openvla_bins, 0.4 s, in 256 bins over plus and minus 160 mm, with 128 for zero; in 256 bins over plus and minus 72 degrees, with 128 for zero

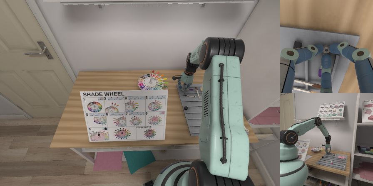R 311 -35 942, 0 63 78, 35 -73 59, 13, tips 0 -14 146, 13 7 146, -12 7 146. Base. Camera 741, 0 -63 -78

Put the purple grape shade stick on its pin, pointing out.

129 119 117 128 126 126 29 128 128 128 128 128 128 127 129 128 128 128 128
